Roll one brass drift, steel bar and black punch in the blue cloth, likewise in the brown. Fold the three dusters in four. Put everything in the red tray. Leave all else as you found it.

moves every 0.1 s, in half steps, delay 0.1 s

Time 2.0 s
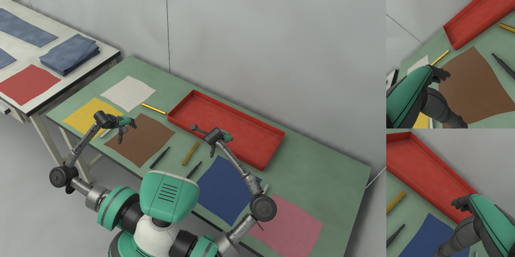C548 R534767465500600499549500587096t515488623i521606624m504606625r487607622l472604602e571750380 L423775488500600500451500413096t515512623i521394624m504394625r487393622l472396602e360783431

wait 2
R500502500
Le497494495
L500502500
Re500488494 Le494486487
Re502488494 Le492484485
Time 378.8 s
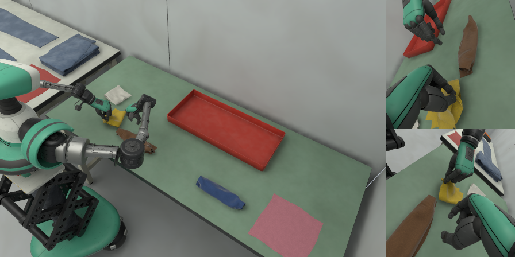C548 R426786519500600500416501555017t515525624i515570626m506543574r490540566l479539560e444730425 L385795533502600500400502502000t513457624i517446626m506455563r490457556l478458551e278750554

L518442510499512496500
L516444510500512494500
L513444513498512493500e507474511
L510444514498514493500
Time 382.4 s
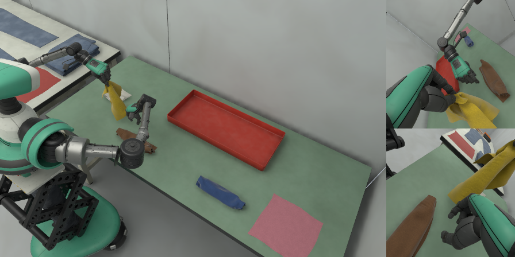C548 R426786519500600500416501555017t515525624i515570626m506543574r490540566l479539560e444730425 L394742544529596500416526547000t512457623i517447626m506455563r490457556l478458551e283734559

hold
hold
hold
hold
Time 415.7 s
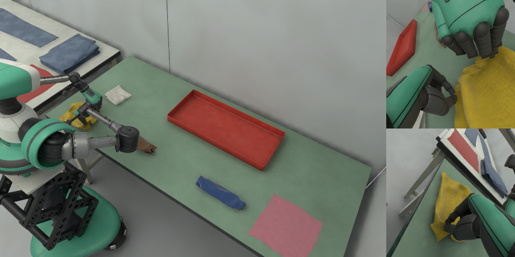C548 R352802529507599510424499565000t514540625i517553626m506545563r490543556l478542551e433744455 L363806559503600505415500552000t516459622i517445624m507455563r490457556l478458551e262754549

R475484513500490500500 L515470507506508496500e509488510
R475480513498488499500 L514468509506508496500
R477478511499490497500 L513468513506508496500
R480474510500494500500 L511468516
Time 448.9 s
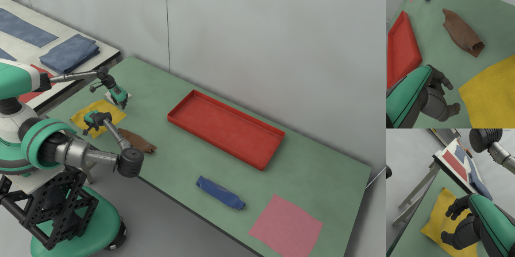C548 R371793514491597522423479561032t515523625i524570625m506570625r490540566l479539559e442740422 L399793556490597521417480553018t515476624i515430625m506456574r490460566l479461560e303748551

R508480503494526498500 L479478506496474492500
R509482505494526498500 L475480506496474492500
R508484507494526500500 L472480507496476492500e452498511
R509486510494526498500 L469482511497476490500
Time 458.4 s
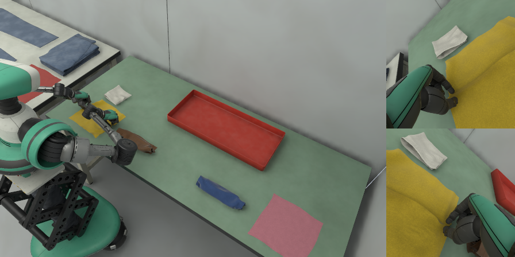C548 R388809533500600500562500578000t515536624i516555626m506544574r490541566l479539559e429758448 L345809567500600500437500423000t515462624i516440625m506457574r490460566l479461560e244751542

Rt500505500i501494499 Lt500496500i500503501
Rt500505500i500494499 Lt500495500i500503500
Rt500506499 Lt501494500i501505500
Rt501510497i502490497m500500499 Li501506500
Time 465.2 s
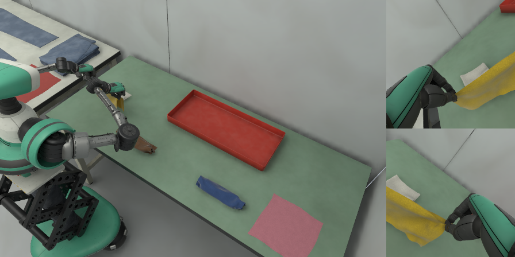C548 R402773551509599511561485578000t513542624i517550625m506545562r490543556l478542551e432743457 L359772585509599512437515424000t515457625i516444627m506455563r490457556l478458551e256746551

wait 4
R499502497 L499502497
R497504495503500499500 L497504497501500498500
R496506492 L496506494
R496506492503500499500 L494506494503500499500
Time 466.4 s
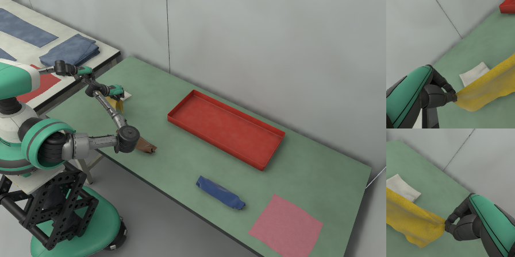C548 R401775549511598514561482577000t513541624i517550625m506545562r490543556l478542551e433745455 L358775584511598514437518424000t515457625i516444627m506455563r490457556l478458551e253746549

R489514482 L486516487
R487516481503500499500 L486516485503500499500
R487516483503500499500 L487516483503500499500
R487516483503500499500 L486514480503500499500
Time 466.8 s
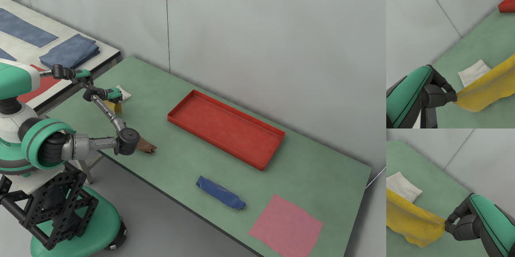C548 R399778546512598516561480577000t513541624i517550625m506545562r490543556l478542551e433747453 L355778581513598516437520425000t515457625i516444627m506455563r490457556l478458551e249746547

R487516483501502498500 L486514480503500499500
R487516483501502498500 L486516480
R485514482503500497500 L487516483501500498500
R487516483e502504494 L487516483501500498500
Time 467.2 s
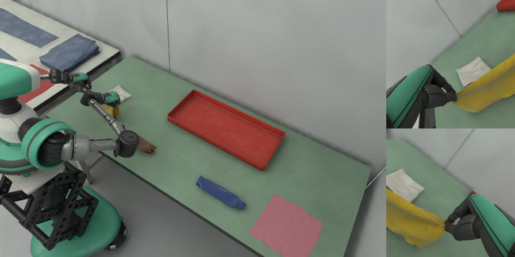C548 R396781543513598517561478576000t513541624i517550625m506545562r490543556l478542551e432749452 L352781577514598517438522425000t515457625i516444627m506455563r490457556l478458551e245746545

R487516483 L487514483503500499500
R489516484501500498500 L487516483503500499500
R487516483503500499500 L486516485
R487518483503500499500 L487518483503498499500
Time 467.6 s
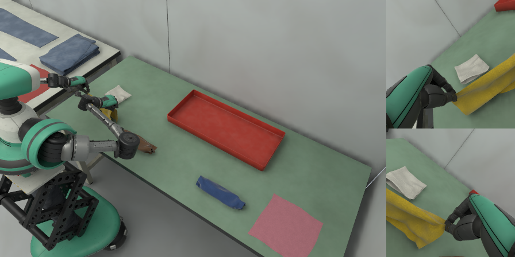C548 R394784539515597518560476576000t513541624i517550625m506545562r490543556l478542551e433750451 L350784574515597519438524425000t515457625i516444627m506455563r490457556l478458551e241745543

R486516485 L487518483503498497500
R486516485503500499500i508463476 L487518483
R486518485503500497500 L488518485
R489520484 L488518485503500499500
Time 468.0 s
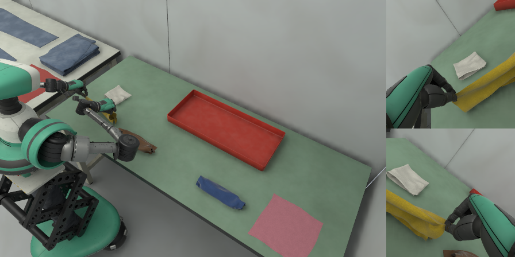C548 R391788536515597520560475576000t513541624i517549625m506545562r490543556l478542551e432752449 L347788570516597520439526425000t515457625i516444627m506455563r490457556l478458551e238744541

R489518484 L486518485
R489518484503500499500 L487518483503500497500
R488518485 L489518484
R488518485503500497500 L489518484503500499500
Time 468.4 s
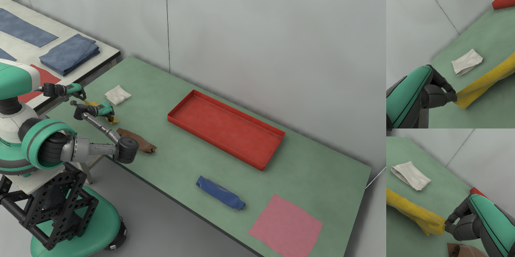C548 R388792533517596522560473575000t513541624i517549625m506545562r490543556l478542551e431755448 L344792567517596522439528426000t515457625i516444627m506455563r490457556l478458551e236743540

R488520485e496506499 L488518485503500499500
R488520485503500499500e496504499 L488520485
R488518485503502499500 L488520485503500497500
R489518484503502497500 L488520485
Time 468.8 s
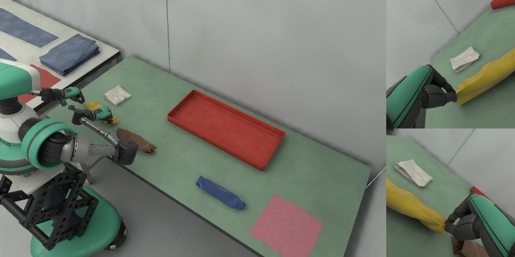C548 R386796530518596523559470575000t512541624i517549625m506545562r490543556l478542551e431756447 L342795564518596523439529426000t515457625i516444627m506455563r490457556l478458551e233743538

R488520485 L488520485503500497500
R488520485503500499500 L490518486
R490520486503500499500 L490520486503500499500
R490520486503500497500 L490518486503500499500
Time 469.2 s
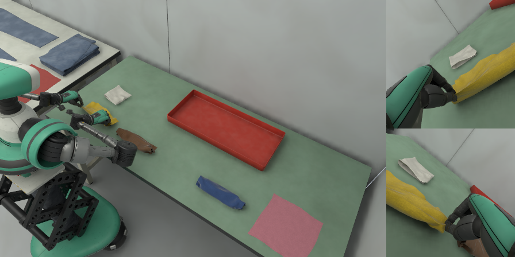C548 R384800527520595525559468574000t512541624i517549625m506545562r490543556l478542551e429759446 L340800561520595525440532427000t515457625i516444627m506455563r490457556l478458551e232742536

R490520486 L488518485503500497500
R490518486503500499500 L490516486
R491516489503500499500 L490516486503500499500
R493514489503500497500 L493514489503500499500
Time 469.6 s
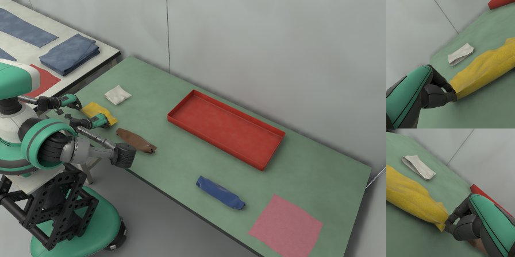C548 R382803524521594527559466574000t512541624i517549625m506545562r490543556l478542551e428761445 L338803559521594527440534428000t515457625i516444627m506455563r490457556l478458551e230742535

R494512492 L492512491503500499500e498496499
R494510492 L494510494
R496508494 L495508496501500498500
R497506497503500499500 L497508497501500498500
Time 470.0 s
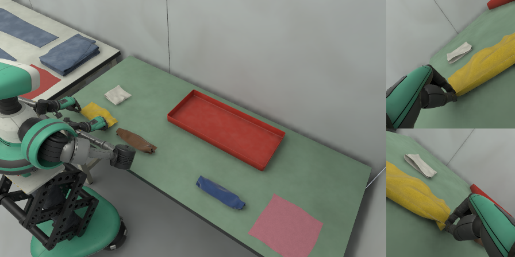C548 R380806523522593528558464573000t512541624i517549625m506545562r490543556l478542551e427762444 L336806557522593528440536428000t515457625i516444627m506455563r490457556l478458551e230742534

hold
hold
hold
R502496501 L501494503
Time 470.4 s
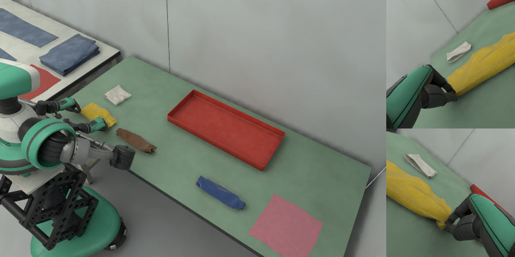C548 R380807522523593529558463573000t512541624i517549625m506545562r490543556l478542551e427763444 L336807556523593529441537428000t515457625i516444627m506455563r490457556l478458551e230742534

R503490503497500501500 L503490505
R506484506 L506486508497500501500
R509480510497500503500e508486507 L508482509497500503500
R513478513 L511476512497500503500
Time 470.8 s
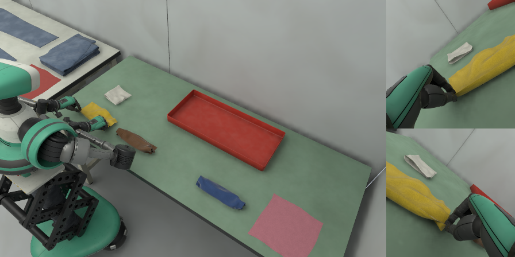C548 R381805523522593528558464573000t512541624i517549625m506545562r490543556l478542551e427762444 L337805558522593528440536428000t515457625i516444627m506455563r490457556l478458551e230742534

R514474515497500503500 L511472516497500503500
R515470518497500503500 L513470519497500503500
R515468518494500504500 L514470520496500505500
R516468520 L514470520494500504500
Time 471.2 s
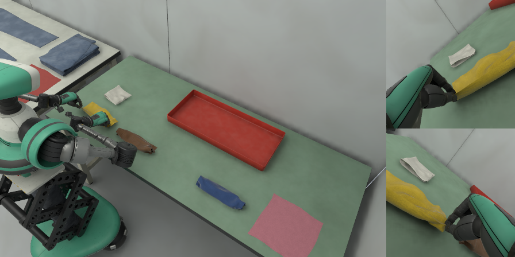C548 R383800526520595525559468574000t512541624i517549625m506545562r490543556l478542551e429759445 L339800561520595525440532427000t515457625i516444627m506455563r490457556l478458551e231741536

R516468520497502503500 L514468522
R516468520497502503500 L514468520497500501500
R517468518497500503500 L516468520497500503500
R516468520497500503500e509478510 L516470520
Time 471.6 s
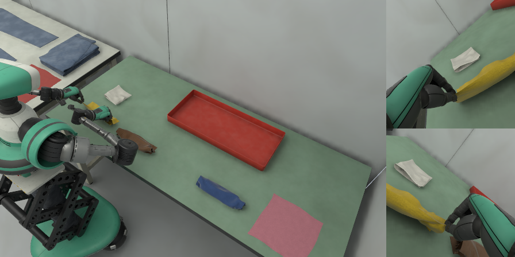C548 R387793530518596522560471575000t512542624i517549625m506545562r490543556l478542551e430756447 L342793565518596523439529426000t515457625i516444627m506455563r490457556l478458551e233741538

R518468521 L516468522497500503500
R516468520497500501500 L516470522
R516470520497500503500 L518470521497500501500
R518472523497500503500 L518472521497500501500
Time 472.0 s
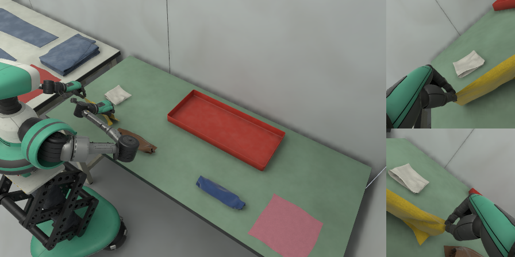C548 R390787534516597520560474576000t512542624i517549625m506545562r490543556l478542551e432752448 L346787569516597520439526425000t515457625i516444627m506455563r490457556l478458551e236742541

R518474523497500501500 L518474523497500503500
R518476523497500501500 L518476523
R520478523497500501500 L519478525497500501500
R521478524497500501500 L519478525497500501500
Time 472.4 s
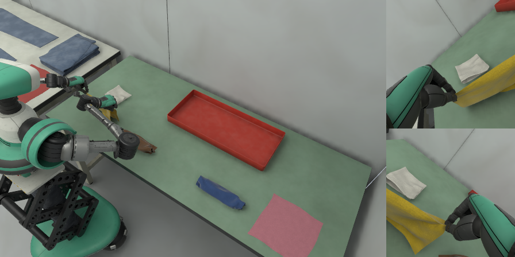C548 R393782539515597518560477576000t512542624i517549625m506545562r490543556l478542551e432750450 L349782574515597519438524425000t515457625i516444627m506455563r490457556l478458551e240744543

R521480524 L521480526
R521480526499500502500 L520480528499500502500
R523482527499500502500e502484511 L520482528
R523484527 L521484526499500502500
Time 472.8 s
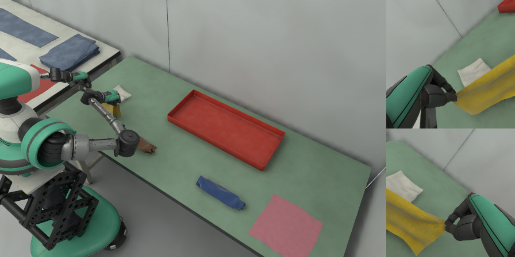C548 R398778544514598517560478577000t512542624i517549625m506545562r490543556l478542551e433748452 L353778579514598517438522425000t515457625i516444627m506455563r490457556l478458551e246746546

R521484526499500502500 L521486526e526500515
R518486523 L520486523e523498514
R515490518497502501500 L514490520498500499500e518500508
R512494515 L510494514
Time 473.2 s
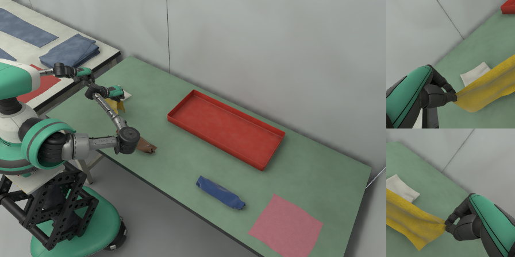C548 R402776550513598516561479577000t511542624i517549625m506545562r490543556l478542551e433745454 L358776584513598516438521424000t515457625i516444627m506455563r490457556l478458551e251746549

R509494511500500500500 L507494511
L504498506
R502498501
hold
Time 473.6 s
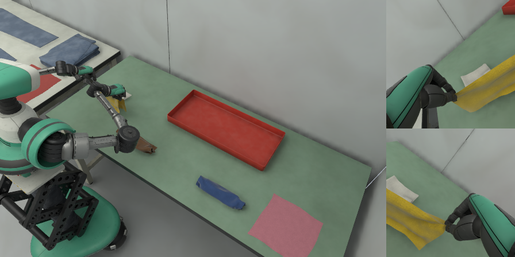C548 R403775551512598516561480577000t511542624i517549625m506545562r490543556l478542551e433745455 L359775586513598515438520424000t515457625i516444627m506455563r490457556l478458551e253747549

hold
hold
hold
hold
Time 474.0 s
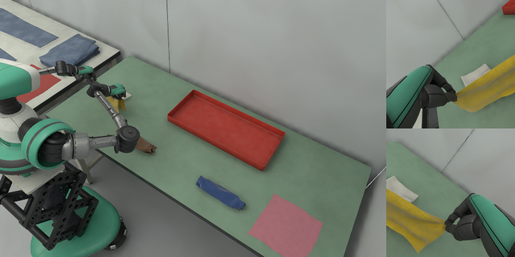C548 R403775552513598516561480577000t511542624i517549625m506545562r490543556l478542551e433745455 L359775586513598516438520424000t515457625i516444627m506455563r490457556l478458551e253747549

hold
hold
hold
hold
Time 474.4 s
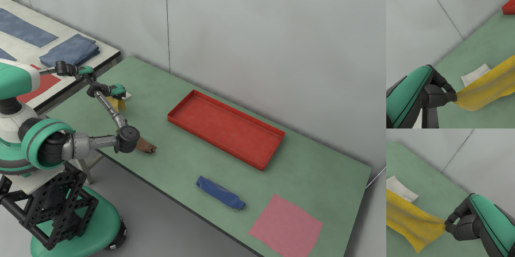C548 R403775551512598516561480577000t511542624i517549625m506545562r490543556l478542551e433745455 L359775586513598516438520424000t515457625i516444627m506455563r490457556l478458551e253747549

hold
hold
hold
hold
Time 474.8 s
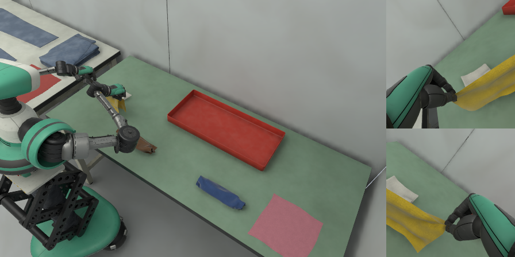C548 R403775551512598516561480577000t511542624i517549625m506545562r490543556l478542551e433745455 L359775586513598516438520424000t515457625i516444627m506455563r490457556l478458551e253747549

hold
hold
hold
hold
hold
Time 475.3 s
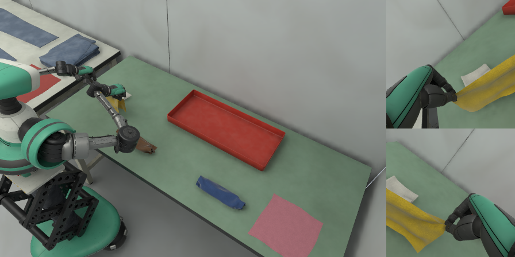C548 R403775551512598516561480577000t511542624i517549625m506545562r490543556l478542551e433745455 L359775586513598516438520424000t515457625i516444627m506455563r490457556l478458551e253747549

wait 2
R497498495 L497498497499500502500
R494498492497500501500 L494498492
R492498487 L490498486499500502500
R487498483497500503500 L485498482497500503500
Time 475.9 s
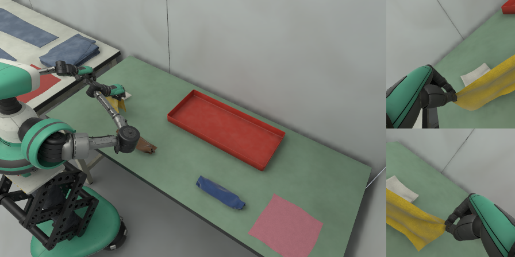C548 R403775551512598515561480577000t511542624i517549625m506545562r490543556l478542551e433745455 L359775585512598515438520424000t515457625i516444627m506455563r490457556l478458551e253747549

R482498477497500503500 L482498477495500503500
R481498475494500504500 L480498477495500503500
R479498474494500504500 L479498474494500504500
R479498474494502504500 L479498474496500505500
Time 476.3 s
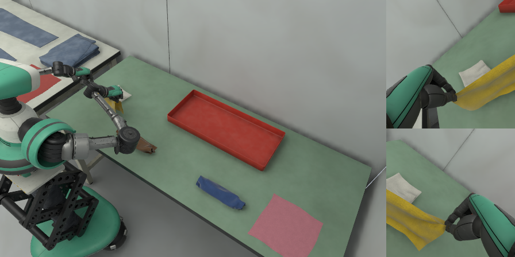C548 R400775547510599513561484577000t511542624i517549625m506545562r490543556l478542551e433745454 L355775581511599513437517424000t515457625i516444627m506455563r490457556l478458551e250745548

R479500474495502503500t509537479 L479498474496500505500
R479500474495500503500 L479498474494500504500
R477500473494500504500e503496499 L479500474494500504500
R479498474494500504500 L480500472494500504500
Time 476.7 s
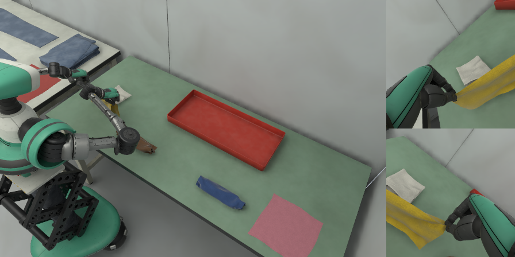C548 R395775541508599510562488578000t511542624i517549625m506545562r490543556l478542551e433746454 L351774576508599510437512423000t515456625i516444627m506455563r490457556l478458551e247743548

R479498474495500503500 L479500474
R479502474495500503500 L479500474497500503500
R479502474494500504500t513532482 L479500474494500504500
R479502474494500504500t511522488i504485488 L479502474494500504500
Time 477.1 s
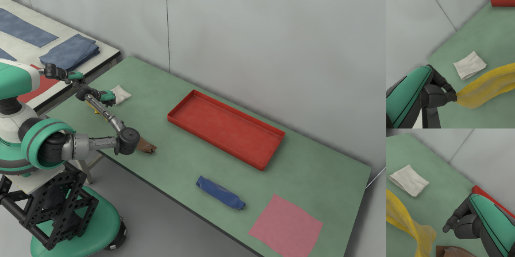C548 R391775536505600506562492578000t508556617i520531616m506546562r490543556l478542551e433746454 L347775570505600507437509423000t515456625i516444627m506455563r490457556l478458551e243741546

R479502474i503486489 L479502474494500504500
R479502474495500503500i502491494 L479502474494500504500
R479502474494500504500t507490506i496518510m500498503r500499502l501499502 L479502474
R481502475494500504500m500497506r500498505l501499504 L479504474497500503500
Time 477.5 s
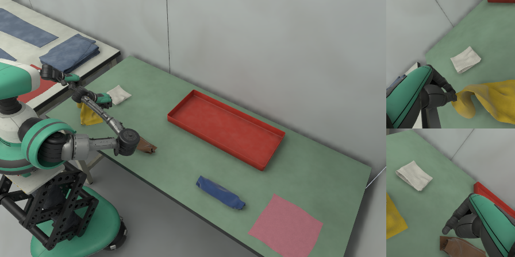C548 R387775530503600503562496578000t509558617i521529615m506547562r490543556l478542551e432747453 L342775565503600503437504423000t515456625i516444627m506455563r490457556l478458551e240739545

R482504477497500503500t506487506i497518508m500497507r500498506l501498505 L483504475494500504500
R484504480497500503500t506489504i498515506m500498508r500499506l500499505 L486502480
R488502485t506491503m500499506r500499504 L488502485497500503500
R491500490497500501500i499511504m500500504r500499503l500500502 L491502489
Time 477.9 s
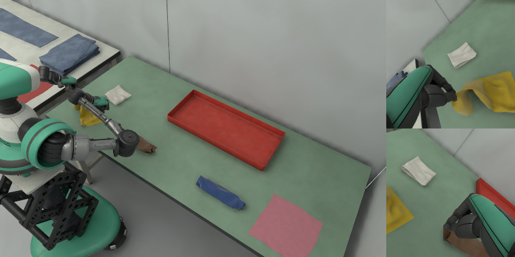C548 R383776525500600501562499578000t508549622i519540622m506544569r490541562l479539556e432749453 L339776560500600500437500423000t515456625i516444627m506455563r490457556l478458551e237736543

R496500494m500500503l500500502 L496500494
Rt506493503i500510504
Rr500500501
Rt505494502
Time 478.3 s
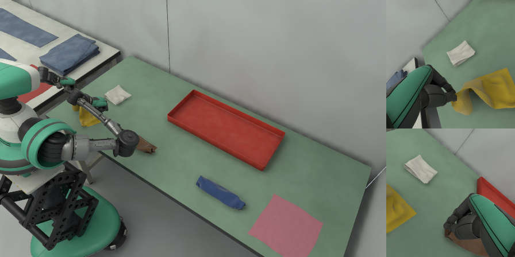C548 R381776524500600499562501578000t508548622i519542623m506543574r490540565l478539559e432749453 L337776559500600500437499423000t515456625i516444627m506455563r490457556l478458551e236735543

hold
R500502500i500508503 L500500500
R500504500497500501500t504495502i501507503 L500502500497500501500
R502506501 L502506501
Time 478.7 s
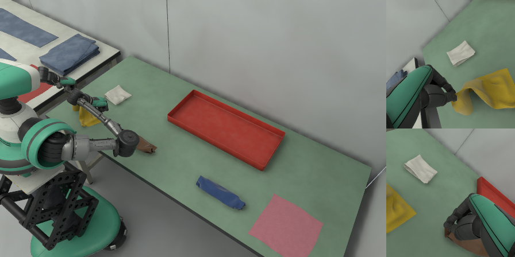C548 R382776524500600499562501578000t508547621i519544623m506543574r490540566l478540559e432749453 L337776559500600500437499423000t515456625i516444627m506455563r490457556l478458551e236735543

R503506503497500503500 L501508503497500503500
R503508503497500503500 L503510503497500503500
R504510506494500504500t503496501 L505510504495500503500
R504512506494500504500 L506512506494500504500
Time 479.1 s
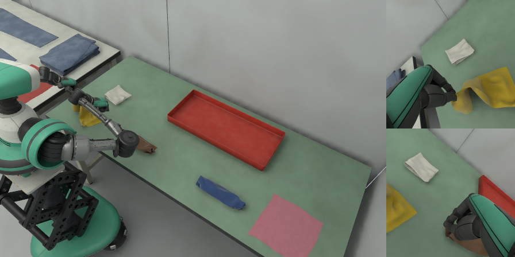C548 R382778525498600497562504578000t509546622i520546624m506543574r490540566l478540559e431750453 L338778559498600497437496423000t515456625i516444627m506455563r490457556l478458551e237737544

R508514509494500504500i501505502 L506512508494500506500
R509514511494500504500t503497501m500500499r500500499l500500499e503496499 L509512511494500506500
R512514515494500506500i501504502e504496501 L512512515494500504500
R513512517494500506500t502499501i501502501m500500498r500501498l501500498e502498501 L513512517494500504500e520510511
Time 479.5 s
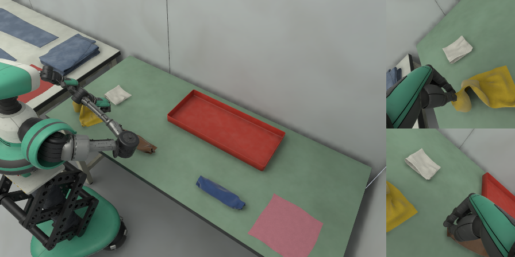C548 R383780526495600493562509578000t509546621i520546624m506543574r490540566l478540559e431750453 L339780561494600493437491423000t515456625i516444627m506455563r490457556l478458551e241740545

R517512518494500504500t502500500m500500497r500500498l501500498 L514512520494500504500
R516508522494500504500t502500500r500500497l500500498 L518510523494500504500
R518510523494500504500t502500500m501500498r499501498l500500498 L518512523494500504500
R518510523496500505500m501500498r499501498 L518512523494500504500
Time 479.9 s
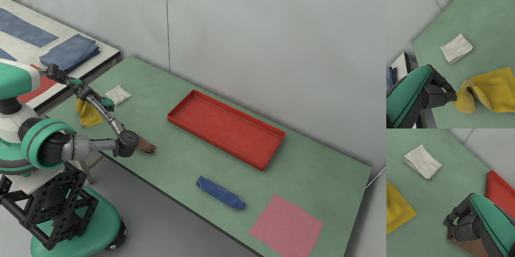C548 R386783530491599488562515577000t510546621i521548625m506543571r491540563l479540557e431750453 L342783564491599488437485423000t515456625i516444627m506455563r490457556l478458551e246742547

R518512521496500505500m500500498 L518512521494500504500
R516514520497500503500 L517512518
R514514520497500503500 L517514518497500503500
R514514520497500503500 L514516520497500503500
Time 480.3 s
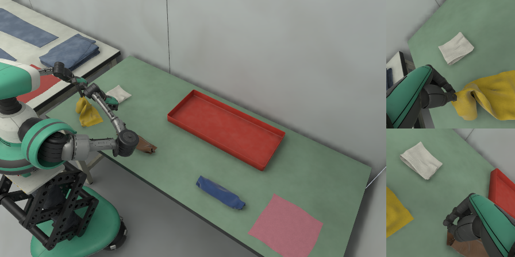C548 R390786534488598485561519577000t510546621i521548625m506543569r490541561l479540556e431750454 L345785569488598485438481424000t515456625i516444627m506455563r490457556l478458551e251746549

R515516518497500503500 L514516520497500503500
R515516518497500503500r500500499l500501499 L514514520497500501500
R515516518 L515516518497500501500
R515516518497500501500 L513516517497500503500
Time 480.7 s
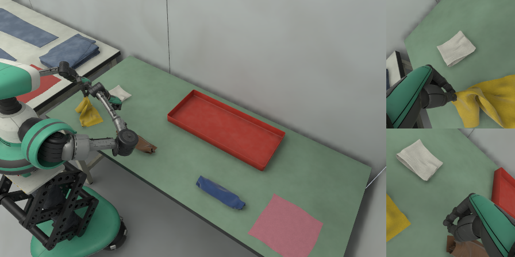C548 R393789538486597482561523576000t510546621i521548625m506543568r490541561l478540555e430750455 L348789573486597482438477425000t515456625i516443627m506455563r490457556l478458551e256748550

R513518517497500503500 L513518517497500503500
R513518517497500503500 L513518517497500503500
R513518517497500503500i499500500 L515518518497500503500
R513518517497500503500t502500501 L513518517497500501500
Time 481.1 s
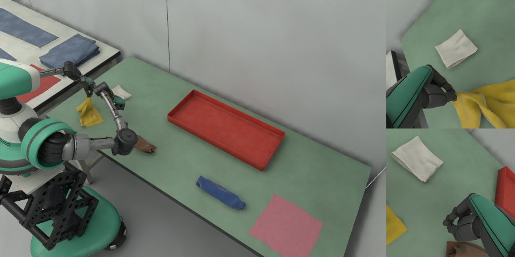C548 R395792541484597480560526576000t510546621i521548625m506543568r490541560l478541555e429751457 L351793576484597480439474426000t515456625i516443627m506455563r490457556l478458551e260750551

R514520515497500503500 L514520515497500501500
R512520515497500501500 L512520515497500503500
R512520515497500501500t502499500i500501500r500500501l501499501 L514520515497500503500
R512522515497500503500m500500501r500500502 L512520515497500503500
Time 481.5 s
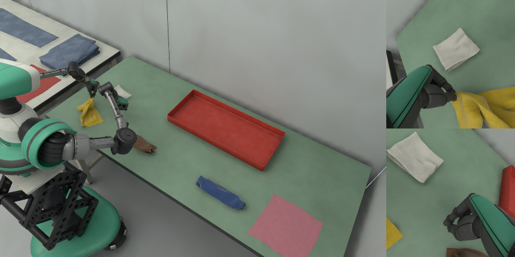C548 R398797545482596477560529575000t509546622i520548625m506543568r490541560l478541555e427752459 L354797579482596477439471426000t515455625i516443627m506455563r490457556l478458551e265751551

R512522515497500503500t502498501i500503501m500500502r500500502l501499502 L512522515497500501500
R512522515497500503500i500503501m500500503r500500502l500500502 L512520515497500503500
R510520514495500503500m500500502 L510520514495500503500
R510520514497500503500e494496513 L510518514497500503500
